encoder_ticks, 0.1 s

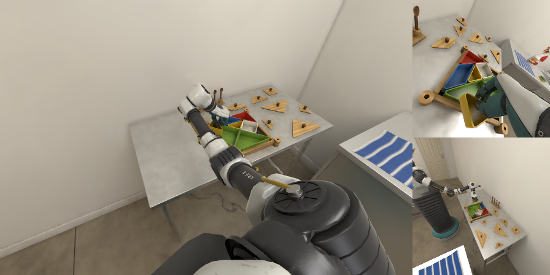R joints 40 20 60 -22 -106 92, 493 -505 974, 0 0 -100, -37 -93 0, 0, tips 15 39 124, 24 52 125, 6 53 125, -10 43 56, -22 42 51. Torso joints 427. Base. Head -40 46. Camera 57 -52 1530, 53 -45 -72, -64 -77 0
2508,2275,2730,1792,842,3098,0,15,39,124,24,52,125,6,53,125,-10,43,56,-22,42,51,427,0,0,2048,1593,2571

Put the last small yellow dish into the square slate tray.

2508,2275,2732,1793,841,3097,0,17,56,117,22,44,122,6,45,121,-10,43,55,-21,42,51,427,-7,-36,2026,1593,2571
